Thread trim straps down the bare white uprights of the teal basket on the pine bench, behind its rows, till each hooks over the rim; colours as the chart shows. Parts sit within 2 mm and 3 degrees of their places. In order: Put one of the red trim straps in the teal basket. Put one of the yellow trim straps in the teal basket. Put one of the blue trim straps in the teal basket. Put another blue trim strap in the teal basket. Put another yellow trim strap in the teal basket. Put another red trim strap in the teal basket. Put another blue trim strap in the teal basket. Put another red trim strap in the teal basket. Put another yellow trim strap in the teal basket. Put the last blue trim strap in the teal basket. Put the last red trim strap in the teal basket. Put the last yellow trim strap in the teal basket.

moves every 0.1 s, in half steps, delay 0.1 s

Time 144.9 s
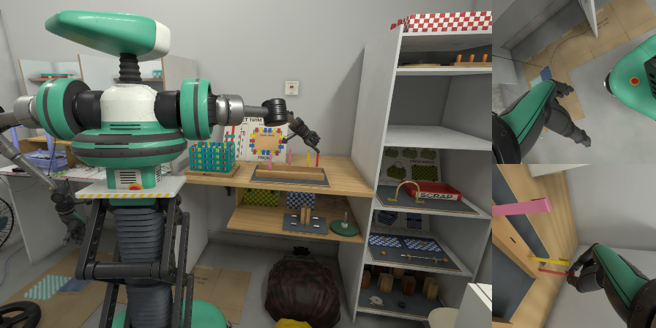C517 R597586592568572488517500598000t515539624i517556626m507544570r490540562l479539556e527526500 L320659484501587450502450413096t515512623i521394624m504394625r487393622l472396602e283532464

R500496500m500500497r500501497l500500498
R500472500
R501442498t501514495m500500497r500501497l500501498
R499414497500496500500
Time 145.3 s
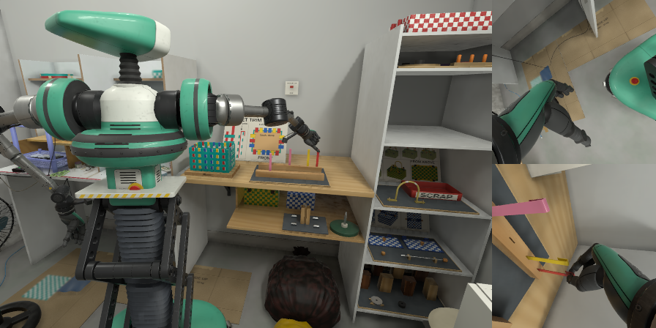C517 R597585592568572488517500598000t515538625i517555626m507544567r490541559l479540553e527525500 L320659484501587450502450413096t515512623i521394624m504394625r487393622l472396602e283532464

R497398498500490500500
R495390497502478501500m500501498r500501499l500501499
R489390496502468501500
R468398495502464501500
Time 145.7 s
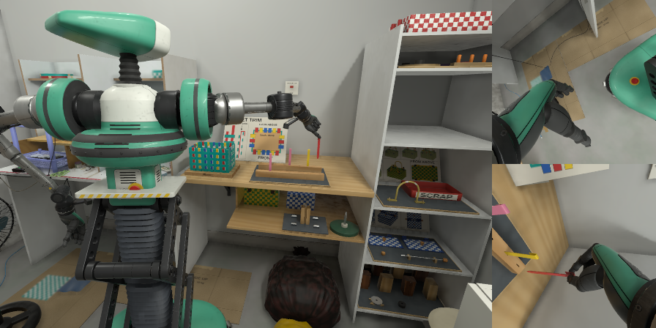C517 R597563591569572494509499600000t514538625i517555626m507544564r490541557l478541552e532519492 L319660484501587450502450413096t515512623i521394624m504394625r487393622l472396602e283532464

R444412496502464501500
R419438498502464501500t503513496r499501499
R400464500501464503500
R392486500501464503500
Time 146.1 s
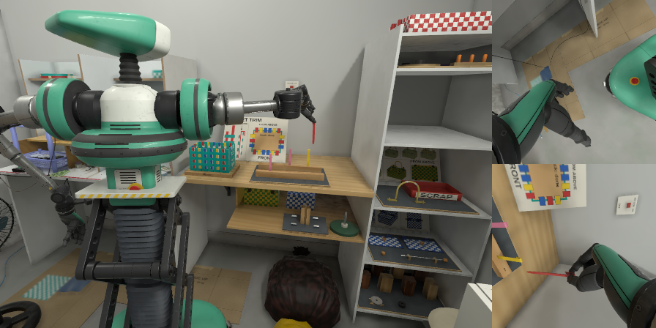C517 R585545591568572514482498598000t514538625i517555626m507545563r490542556l478541551e536517481 L320659484501587450502450413096t515512623i521394624m504394625r487393622l472396602e283532464

R390496501501464503500
R388502500501464503500
R388502500501464503500
R388504500501464503500
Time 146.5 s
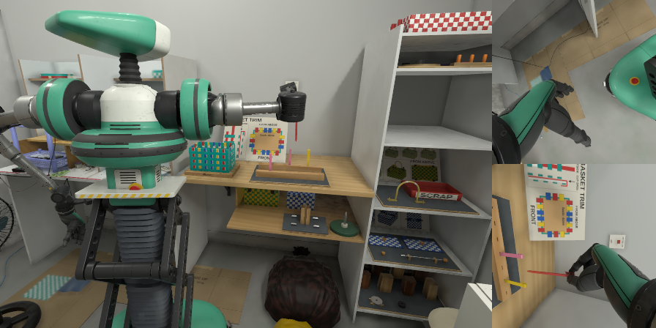C517 R562542592561573532457497590000t514538625i517555626m507545563r490543556l478541551e538518473 L320659484501587450502450413096t515512623i521394624m504394625r487393622l472396602e283532464

R390504501501464503500
R390502501501462503500
R390502501501462503500
R390504501501464503500
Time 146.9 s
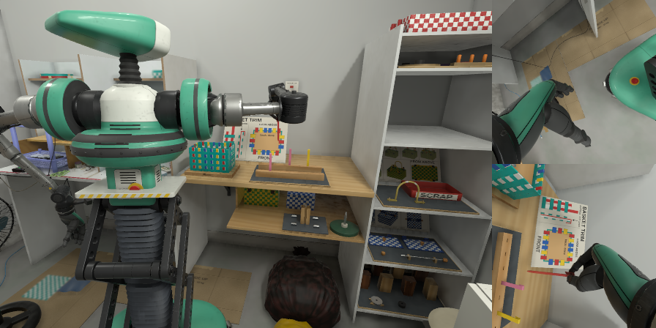C517 R538542593550572547434496575000t514538625i517555626m507545563r490543556l478541551e538518471 L319659484501587450502450413096t515512623i521394624m504394625r487393622l472396602e283532464

R390504501501464503500
R390502501501462503500
R390502501501462503500t504513495
R391502502501464503500e495490527 Le498500499
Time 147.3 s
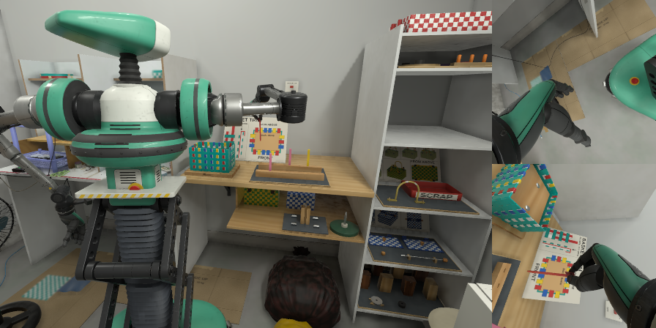C517 R517543593537572558419495558000t514538625i517555626m507545563r490543556l478541551e538518473 L319659484501587450502450413096t515512623i521394624m504394625r487393622l472396602e283532464

R394502501501464503500e492486533
R403502502501466503500
R416512500499470502500
R443518501502480501500
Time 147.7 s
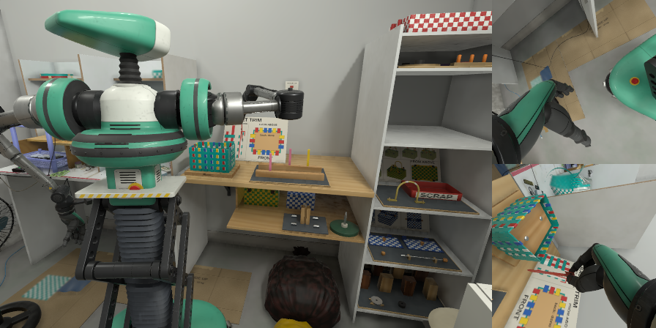C517 R490543594517572567405493531000t515538624i517555626m507545563r490543556l478541551e537516479 L319659484501587450502450413096t515512623i521394624m504394625r487393622l472396602e283532464

R467520501502490501500
R487514499
hold
hold
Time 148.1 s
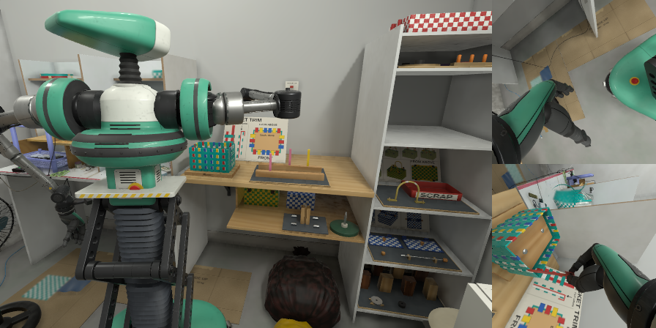C517 R481547594510572569403493522000t515538624i517555626m507545563r490543556l478541551e536517483 L320660484501587450502450413096t515512623i521394624m504394625r487393622l472396602e283532464

hold
hold
R500510500503500502500
R499522497505502503500
R498524496
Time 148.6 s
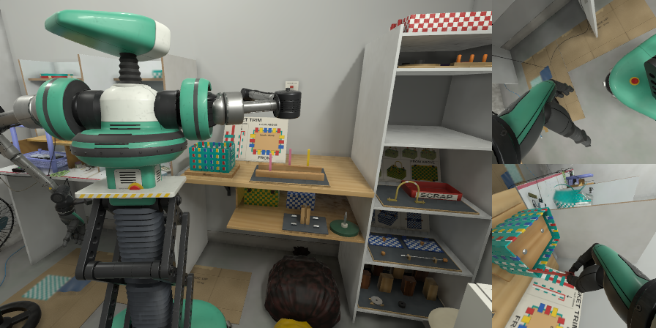C517 R481547594510571570403492522000t515538624i517555626m507545563r490543556l478541551e536517482 L319659484501587450502450413096t515512623i521394624m504394625r487393622l472396602e283532464

R498518499
R493514500
R490512501
R489510503
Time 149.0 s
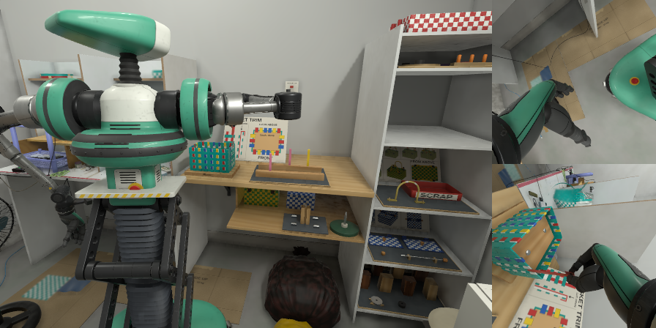C517 R481551594510570570403491523000t515538624i517555626m507545563r490543556l478541551e536518482 L320659484501587450502450413096t515512623i521394624m504394625r487393622l472396602e283532464

R492510502
R496518500
R498526499
R503536499
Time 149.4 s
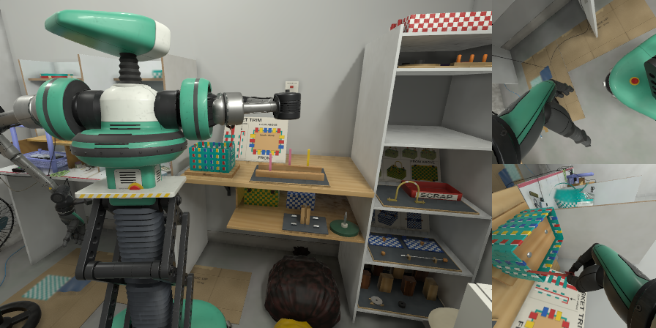C517 R479555595510570570403491523000t515538624i517555626m507545563r490543556l478541551e536518483 L319659484501587450502450413096t515512623i521394624m504394625r487393622l472396602e283532464

R505546499
R505558499
R503564499
R498562499
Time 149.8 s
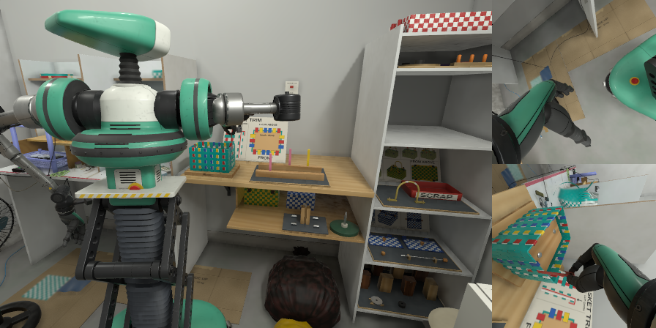C517 R480565594510570570403491523000t515538624i517555626m507545563r490543556l478541551e535520483 L319659484501587450502450413096t515512623i521394624m504394625r487393622l472396602e283532464

R498556499
R498548499e498504508
R497538501e497502510
R497528501e498502508
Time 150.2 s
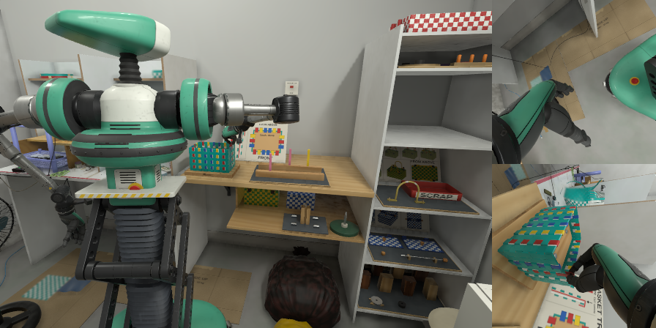C517 R479576594510570570403491523000t515538624i517555626m507545563r490543556l478541551e535522485 L320659484501587450502450413096t515512623i521394624m504394625r487393622l472396602e283532464

R497522501
R497514501
R496510500
hold
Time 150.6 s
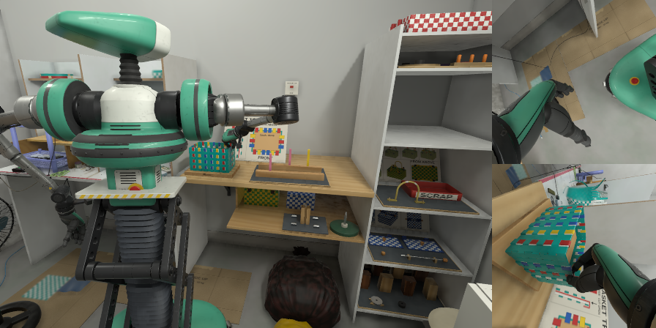C517 R479582595510570570403491523000t515537625i517554626m507545563r490543556l478541551e534523486 L320659484501587450502450413096t515512623i521394624m504394625r487393622l472396602e283532463

R496504500
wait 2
Rt503511497i501491497
Rt501504499i500497499
Rt500499500i500501500
Rt500499500
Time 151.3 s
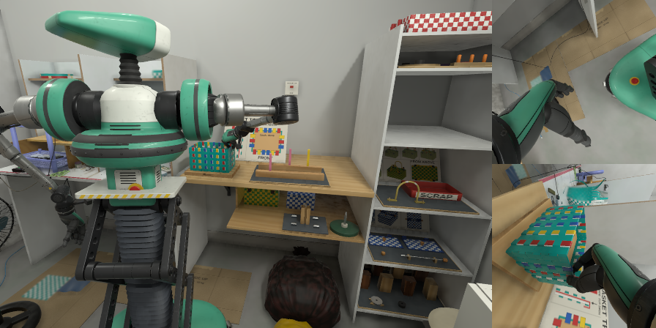C517 R479582595510570571403491523000t514535625i516554626m507545563r490543556l478541551e534523486 L320659484501587450502450413096t515512623i521394624m504394625r487393622l472396602e283532463

R497502501t500499500i500502500
Rt501499500i500503500
Rt501496499i499507500m500500502r500499501l500499501
Rt501496499i499507500r500499502l501498503
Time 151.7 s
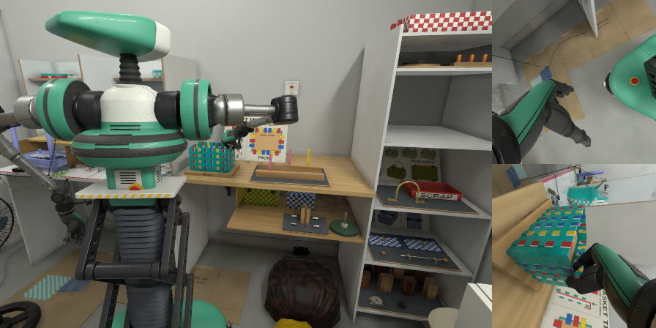C517 R479583595510570570403491523003t514532625i517556625m507545563r490543556l478541551e534523487 L319659484501587450502450413096t515512623i521394624m504394625r487393622l472396602e283532463

Rm500499507r500498506l501498505
Rt501500500m500497506r500499504
Rt500502500m500499507
Rm499500505r500500502l500500502
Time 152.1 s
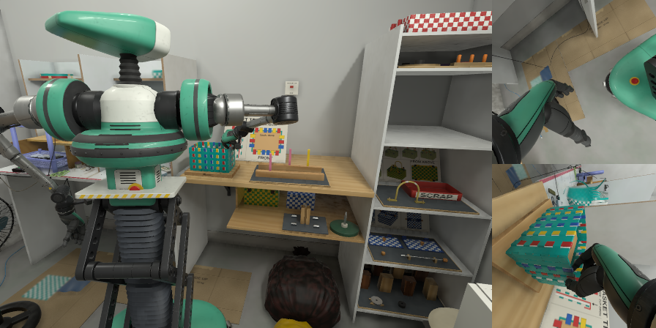C517 R478583595510570570403491523008t515529624i516562626m507543570r490541561l478539556e534523487 L319659484501587450502450413096t515512623i521394624m504394625r487393622l472396602e283532463

hold
Rr500500502
R500494500m500500501r500500502l501500502
R503476499r500500502
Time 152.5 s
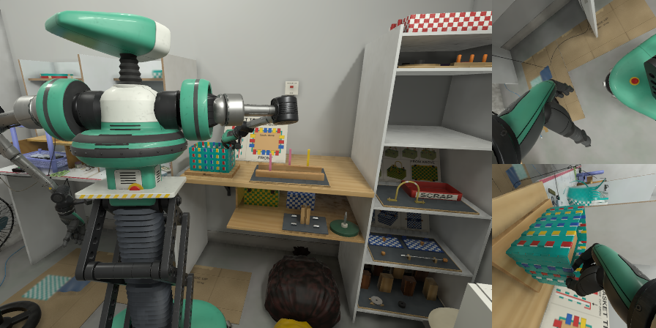C517 R479583595510570570403491523007t515531624i516562626m506543574r490541563l478539557e534523487 L319659484501587450502450413096t515512623i521394624m504394625r487393622l472396602e283532463

R507456500500502500500r500500502
R528448500499514502500r500500502l500500501
R554452500496528502500
R574470501496536502500
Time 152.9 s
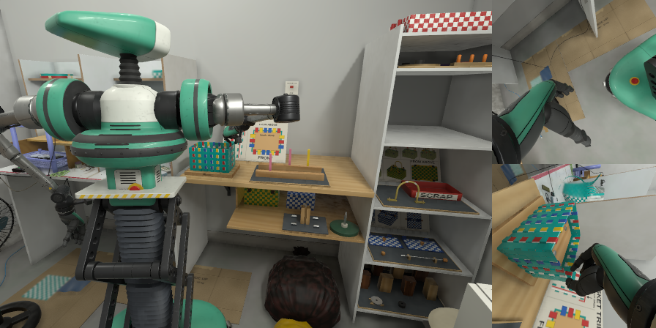C517 R483574595514571569405491529006t515531624i516562626m506543574r490541565l479539559e535521484 L319660484501587450502450413096t515512623i521394624m504394625r487393622l472396602e283532463

R588486502496538502500
R592496502496538502500
R592500502495538501500
R592500502495538501500
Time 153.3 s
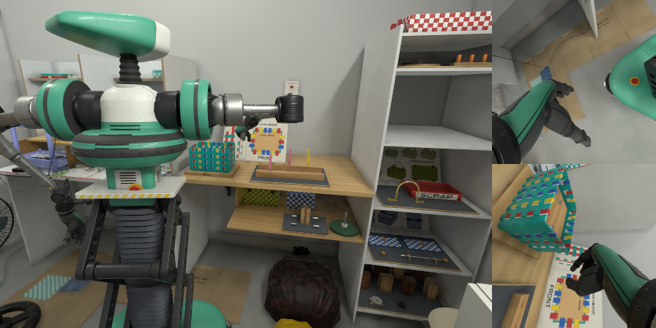C517 R502571594531573560417490555006t515531624i516562626m506543574r490541566l478539560e537521477 L320659484501587450502450413096t515512623i521394624m504394625r487393622l472396602e283532463

R592498502496536502500
R592498502496536502500
R592498502495538501500
R592500502495538501500
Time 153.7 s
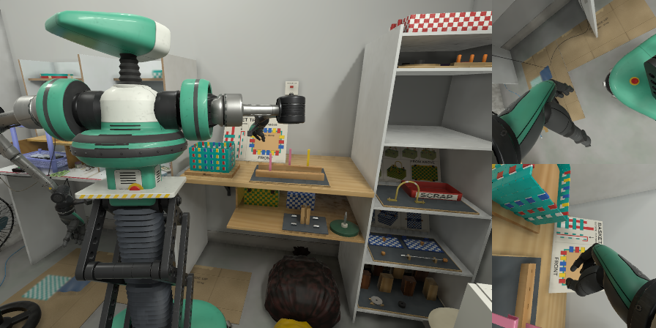C517 R523571594544576547435491576006t515531624i516562626m506543574r490541566l478539560e538521474 L319659484501587450502450413096t515512623i521394624m504394625r487393622l472396602e283532463

R592500502496538500500
R591498504497538501500
R591498504496538502500
R594498503495538501500e497494521
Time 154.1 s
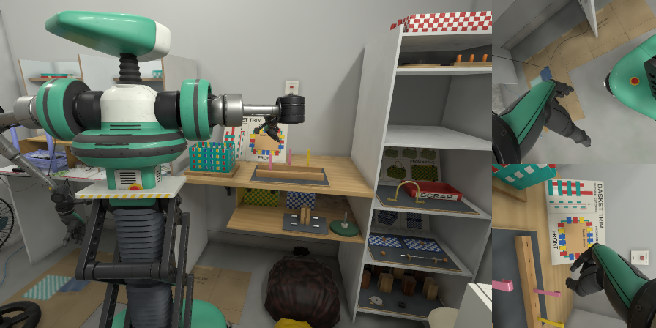C517 R543571594554578530459493591006t515531624i516562626m506543574r490541566l478539560e538521475 L319659484501587450502450413096t515512623i521394624m504394625r487393622l472396602e283532463

R594498503496538500500e494490529
R594498503496536500500
R592500502495536501500
R592504502495538501500
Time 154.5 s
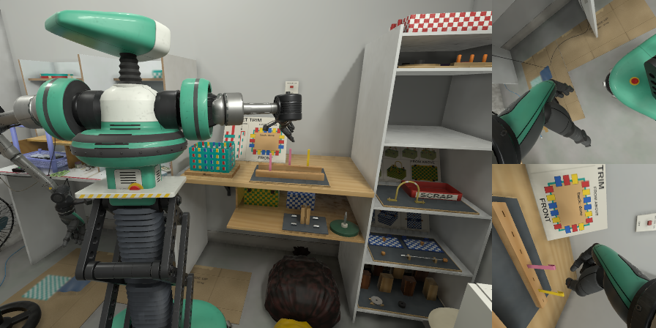C517 R564571594559580511486496599006t515531624i516562626m506543574r490541566l478539560e536520481 L319659484501587450502450413096t515512623i521394624m504394625r487393622l472396602e283532463

R591506504497538501500
R579518505497532501500
R561528504497526501500
R536532503498516499500
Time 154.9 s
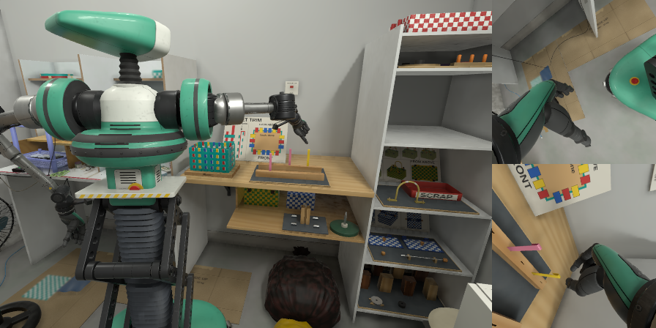C517 R582574594558581494512499599006t515531624i516562626m506543574r490541566l478539560e532520491 L320659484501587450502450413096t515512623i521394624m504394625r487393622l472396602e283532463

R515530502498508499500
R503518499
hold
hold
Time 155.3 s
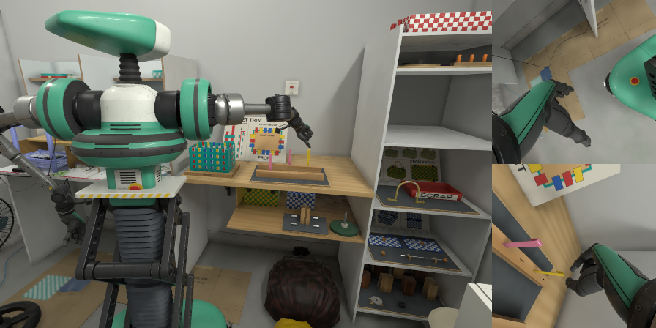C517 R585579594557581489518500598006t515531624i516562626m506543574r490541566l478539560e530522496 L320659484501587450502450413096t515512623i521394624m504394625r487393622l472396602e283532463

R500500500
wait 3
R500506500
R499514497
R499522497
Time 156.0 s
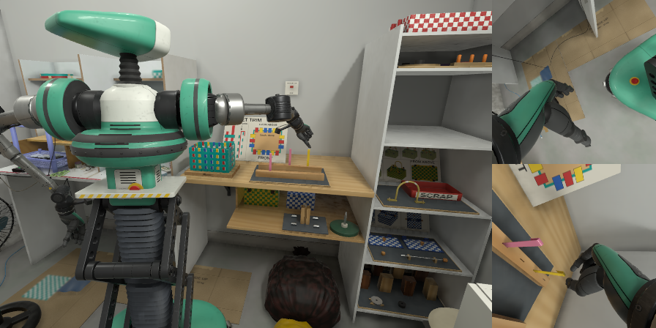C517 R585580594558581489518500598006t515531624i516562626m506543574r490541566l478539560e530522496 L319659484501587450502450413096t515512623i521394624m504394625r487393622l472396602e283532463

R500526500
R500524500
R500514500
hold
